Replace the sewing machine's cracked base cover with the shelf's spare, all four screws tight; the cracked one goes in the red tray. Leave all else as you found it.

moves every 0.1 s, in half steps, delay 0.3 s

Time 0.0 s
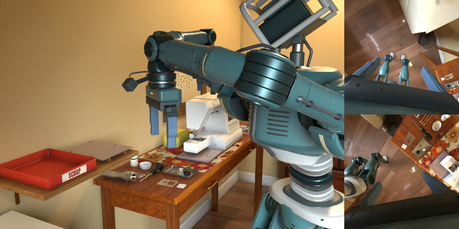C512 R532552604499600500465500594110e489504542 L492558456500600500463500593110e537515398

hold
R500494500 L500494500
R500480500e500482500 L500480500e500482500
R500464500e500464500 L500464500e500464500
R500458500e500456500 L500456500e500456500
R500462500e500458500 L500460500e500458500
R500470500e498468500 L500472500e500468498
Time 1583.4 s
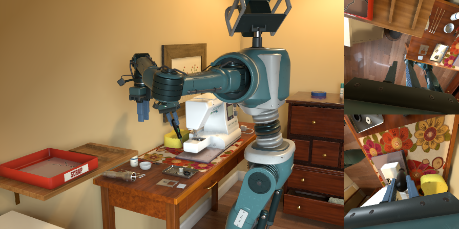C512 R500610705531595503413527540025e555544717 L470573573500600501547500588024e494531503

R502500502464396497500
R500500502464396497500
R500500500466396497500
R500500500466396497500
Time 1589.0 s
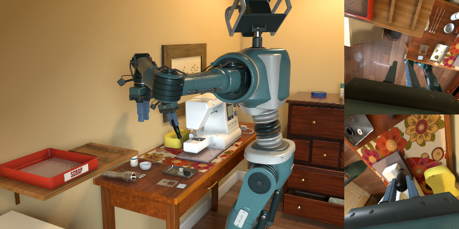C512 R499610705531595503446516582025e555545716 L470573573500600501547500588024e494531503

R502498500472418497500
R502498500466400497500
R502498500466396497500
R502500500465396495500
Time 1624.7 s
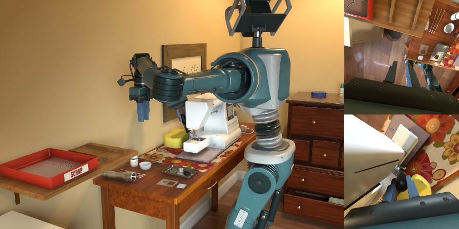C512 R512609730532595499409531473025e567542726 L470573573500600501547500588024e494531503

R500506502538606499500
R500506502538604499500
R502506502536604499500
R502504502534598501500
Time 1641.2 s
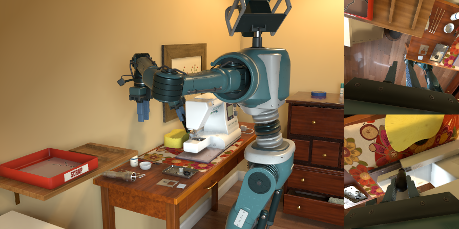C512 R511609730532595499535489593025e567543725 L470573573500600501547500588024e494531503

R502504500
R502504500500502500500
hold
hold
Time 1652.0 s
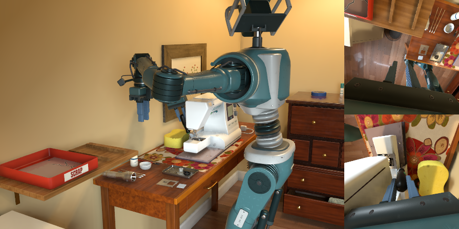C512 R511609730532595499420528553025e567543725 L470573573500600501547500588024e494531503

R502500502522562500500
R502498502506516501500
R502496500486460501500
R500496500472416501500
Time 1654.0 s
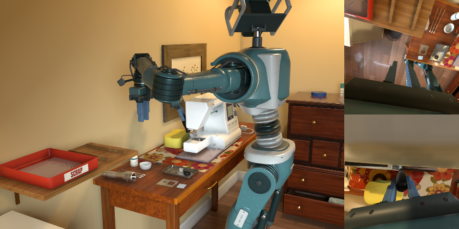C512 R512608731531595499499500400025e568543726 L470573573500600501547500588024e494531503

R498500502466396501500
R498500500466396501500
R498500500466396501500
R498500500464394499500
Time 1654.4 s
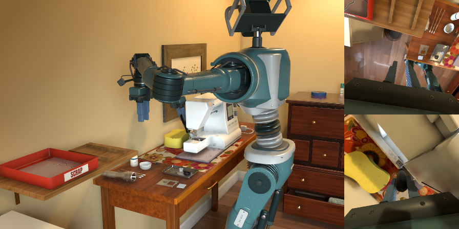C512 R512608731531595499569477431025e568542726 L470573573500600501547500588024e494531503

R498500500464394499500
R498500500464396501500
R500500500464396501500
R500500498464396501500
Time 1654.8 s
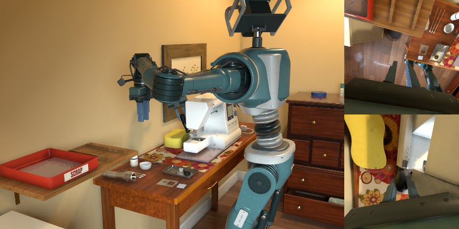C512 R511609731532595499594468508025e567542725 L470573573500600501547500588024e494531503

R500500498466396501500
R498500498468404501500
R498500500480440500500
R500500500492478499500
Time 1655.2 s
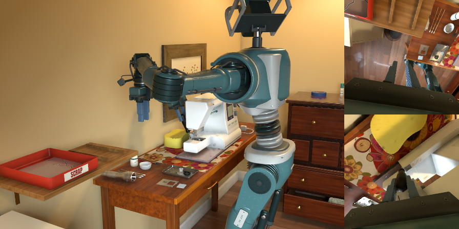C512 R511609731532595499559481579025e567542725 L470573573500600501547500588024e494531503

hold
hold
hold
R500500498
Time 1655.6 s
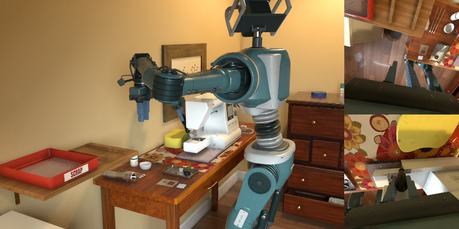C512 R511609731532595499526492596025e567542725 L470573573500600501547500588024e494531503

R500504498
R502506500
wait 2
R502504502514542501500
R502506502530586499500
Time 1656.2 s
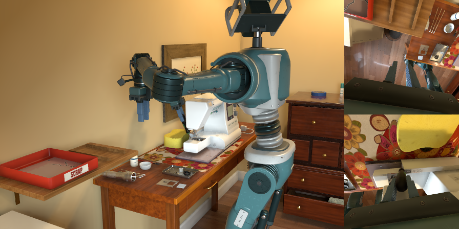C512 R511609730532595499526492596025e567543725 L470573573500600501547500588024e494531503

R500506502536604499500
R502504502536604499500
R502504502536604501500
R504504502536604501500
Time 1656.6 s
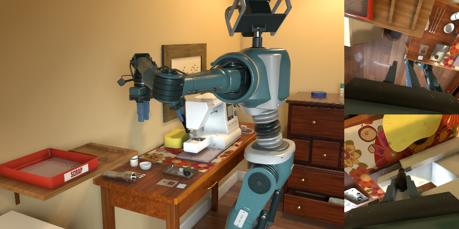C512 R511609731532595499569477569025e566543725 L470573573500600501547500588024e494531503

R504504502536606501500
R502504500536606501500
R502504500536604499500
R502506500536604499500e498496500
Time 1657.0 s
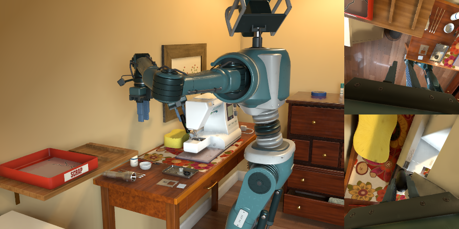C512 R512609731532595499595468493025e567543725 L470573573500600501547500588024e494531503

R502506500536604499500
R502504500536604501500
R502504500536604501500
R502506500536604499500
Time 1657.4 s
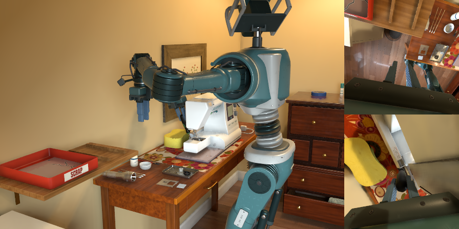C512 R512609731532595499566477428025e567543725 L470573573500600501547500588024e494531503

R502506498536604499500
R502506498538604499500
R502506500536604499500
R500506500536604499500
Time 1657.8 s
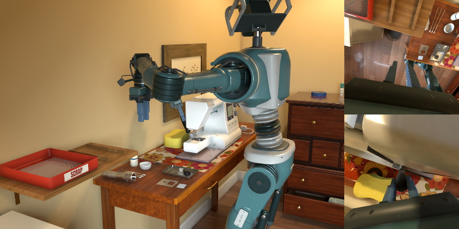C512 R512609731532595499494501400025e567543726 L470573573500600501547500588024e494531503

R500506500536604499500
R500506500536604499500
R502506500536604501500
R502506500536604501500
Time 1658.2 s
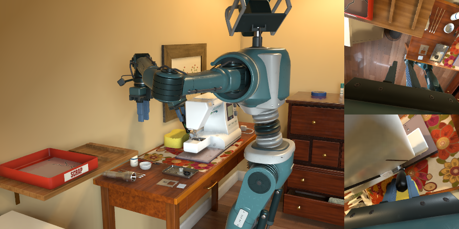C512 R512609730532595499421526445025e567543725 L470573573500600501547500588024e494531503

R500506500536604499500
R500506502536604499500
R500506502536604499500e498496500
R500506502536604499500
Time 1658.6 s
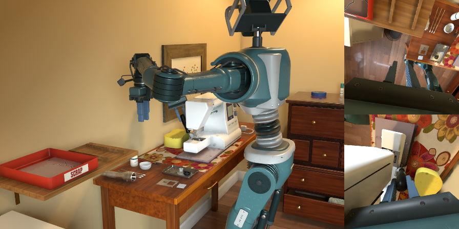C512 R511609730532595499408531525025e567544725 L470573573500600501547500588024e494531503

R500506502536604499500
R502504502534596499500
R502500502522560500500
R502498502506514499500
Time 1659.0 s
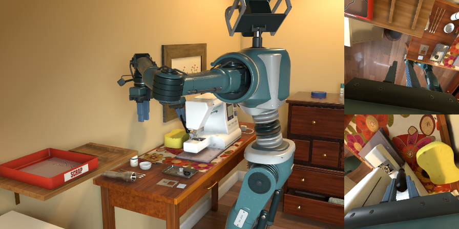C512 R511609730532595499456516588025e567543725 L470573573500600501547500588024e494531503

R500496500486460501500
R500496500472418501500
R500498500466398499500
R500500498466396499500
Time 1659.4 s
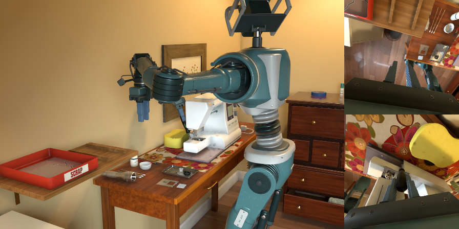C512 R511609730531595499468512594025e568543726 L470573573500600501547500588024e494531503

R502498500466396501500
R502498500464396501500
R502498502464396501500
R500500500466396501500
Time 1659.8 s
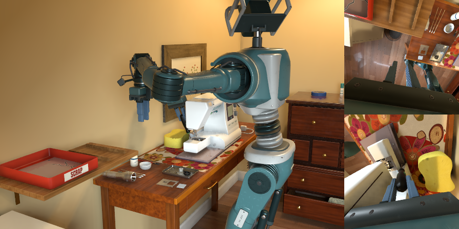C512 R511609730532595500413530539025e567543725 L470573573500600501547500588024e494531503

R500500500466396501500
R500500502466396501500
R500500502464396501500
R502498502464396499500
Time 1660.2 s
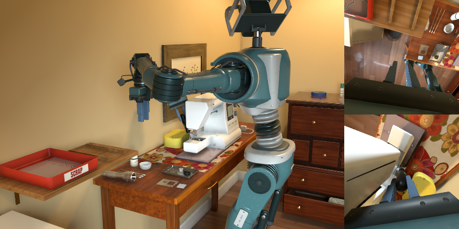C512 R512609730532595500413529459025e568543726 L470573573500600501547500588024e494531503

R500500500466396501500
R500500502466396501500
R500500502464396499500
R500500502464396499500
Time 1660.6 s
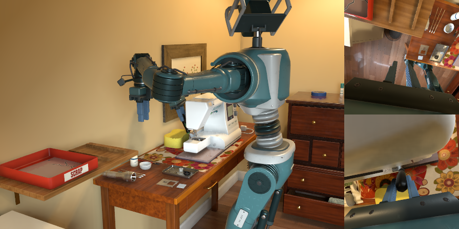C512 R512609730532595500470510405025e568543726 L470573573500600501547500588024e494531503

R500500502466396501500
R498500502466396501500
R498500502464396501500
R498500500464396499500
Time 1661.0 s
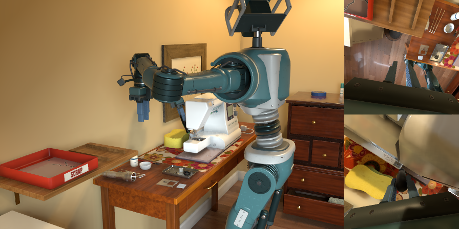C512 R512609731532595499546484413025e568543726 L470573573500600501547500588024e494531503

R498500500466396501500
R498500500466396501500
R498500500464396501500
R498500500464396501500
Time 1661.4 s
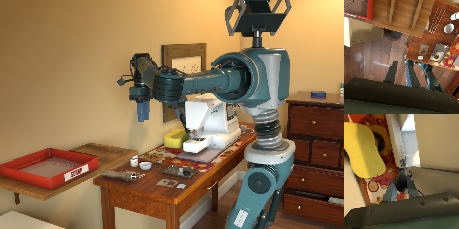C512 R511609731532595499589470467025e567543725 L470573573500600501547500588024e494531503

R498500498464396501500
R498500498464396501500
R498500498464396501500
R500500498466404501500
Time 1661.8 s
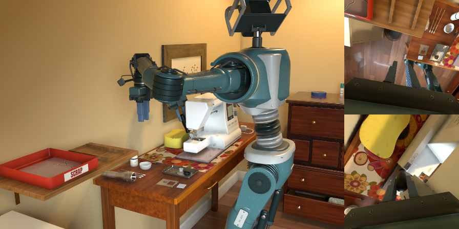C512 R511609731532595499579474556025e567543725 L470573573500600501547500588024e494531503

R500500498480440500500
R500500500492478501500
hold
hold
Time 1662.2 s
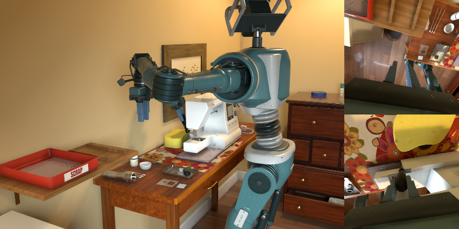C512 R511609730532595499528491596025e567543725 L470573573500600501547500588024e494531503

hold
hold
R502504500
R504506500
R502506498
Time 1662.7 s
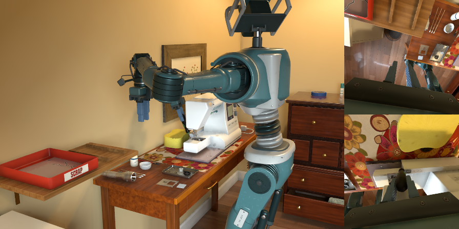C512 R511609731532595499526492596025e567543725 L470573573500600501547500588024e494531503

hold
hold
hold
R500506502514544501500
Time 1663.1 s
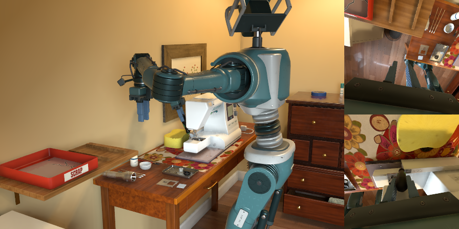C512 R511609730532595500526492596025e567543725 L470573573500600501547500588024e494531503

R500506502528586499500
R502506502534602501500e498498502
R502504502536604501500
R502504502536606501500
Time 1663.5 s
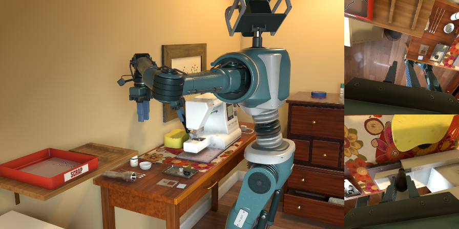C512 R511609731532595499554482582025e567543725 L470573573500600501547500588024e494531503

R502504502536606501500
R502504502536606501500
R502504502536606501500
R502506500536604499500
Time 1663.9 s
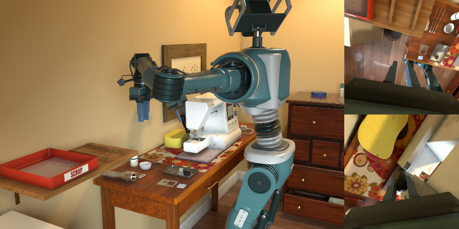C512 R511609731532595499592469524025e567543725 L470573573500600501547500588024e494531503

R502506500536604499500
R502504500536606499500
R504504500536606501500
R502504500536604501500
